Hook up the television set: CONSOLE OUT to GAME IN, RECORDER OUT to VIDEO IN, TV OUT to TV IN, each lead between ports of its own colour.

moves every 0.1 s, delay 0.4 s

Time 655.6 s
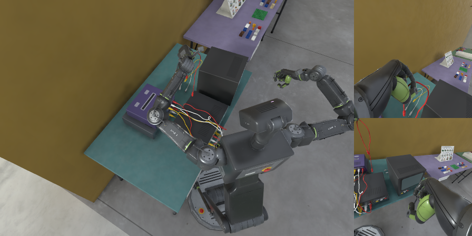C559 R645747447459591489473500596011t517529606i517565608m506543574r490540566l479539559e716735376 L522724487547568556556526421000t518462607i519449608m506455563r490457556l478458551e475734383

hold
hold
hold
hold
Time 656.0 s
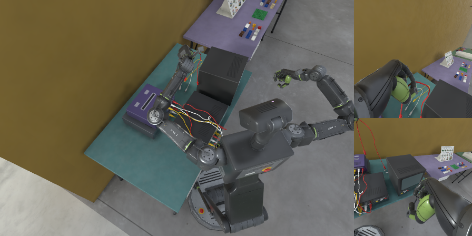C559 R645747447459591489473500596011t517529606i517565608m506543574r490540566l479539559e716735376 L522724487547568556556526421000t518462607i519449608m506455563r490457556l478458551e475734383

hold
hold
hold
hold
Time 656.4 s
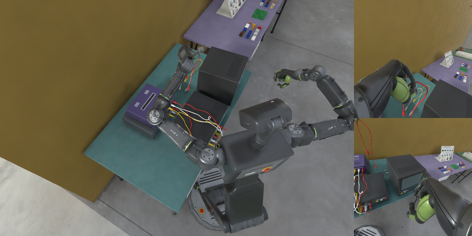C559 R645747447459591489473500596011t517529606i517565608m506543574r490540566l479539559e716735376 L522724487547568556556526421000t518462607i519449608m506455563r490457556l478458551e475734383

hold
hold
hold
hold
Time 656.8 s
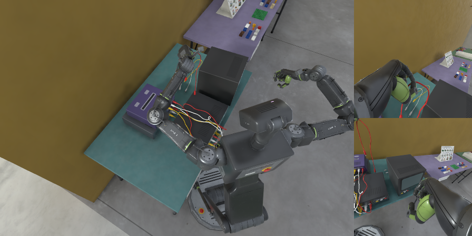C559 R645747447459591489473500596011t517529606i517565608m506543574r490540566l479539559e716735376 L522724487547568556556526421000t518462607i519449608m506455563r490457556l478458551e475734383

hold
hold
hold
hold
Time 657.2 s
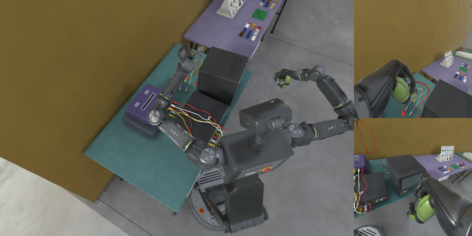C559 R645747447459591489473500596011t517529606i517565608m506543574r490540566l479539559e716735376 L522724487547568556556526421000t518462607i519449608m506455563r490457556l478458551e475734383

hold
hold
hold
hold
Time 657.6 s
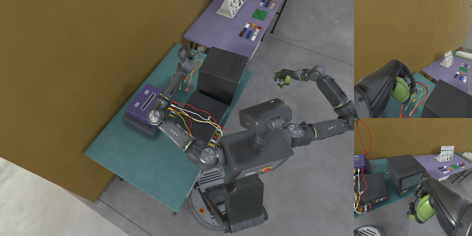C559 R645747447459591489473500596011t517529606i517565608m506543574r490540566l479539559e716735376 L522724487547568556556526421000t518462607i519449608m506455563r490457556l478458551e475734383

hold
hold
hold
hold
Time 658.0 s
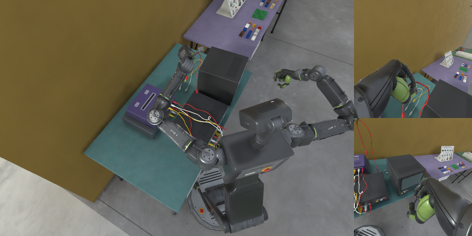C559 R645747447459591489473500596011t517529606i517565608m506543574r490540566l479539559e716735376 L522724487547568556556526421000t518462607i519449608m506455563r490457556l478458551e475734383

hold
hold
hold
hold
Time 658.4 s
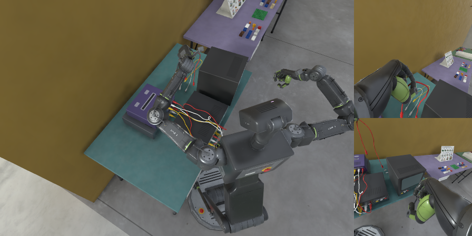C559 R645747447459591489473500596011t517529606i517565608m506543574r490540566l479539559e716735376 L522724487547568556556526421000t518462607i519449608m506455563r490457556l478458551e475734383

hold
hold
hold
hold
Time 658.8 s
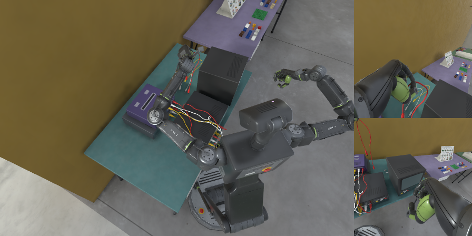C559 R645747447459591489473500596011t517529606i517565608m506543574r490540566l479539559e716735376 L522724487547568556556526421000t518462607i519449608m506455563r490457556l478458551e475734383

hold
hold
hold
hold
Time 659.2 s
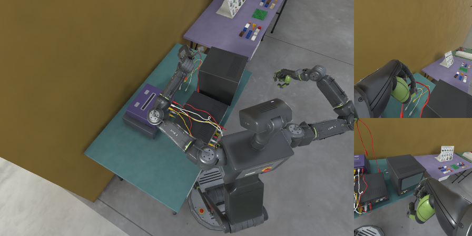C559 R645747447459591489473500596011t517529606i517565608m506543574r490540566l479539559e716735376 L522724487547568556556526421000t518462607i519449608m506455563r490457556l478458551e475734383

hold
hold
hold
hold
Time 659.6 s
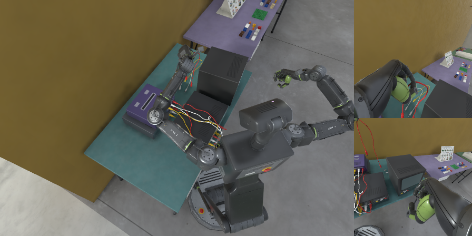C559 R645747447459591489473500596011t517529606i517565608m506543574r490540566l479539559e716735376 L522724487547568556556526421000t518462607i519449608m506455563r490457556l478458551e475734383

hold
hold
hold
hold
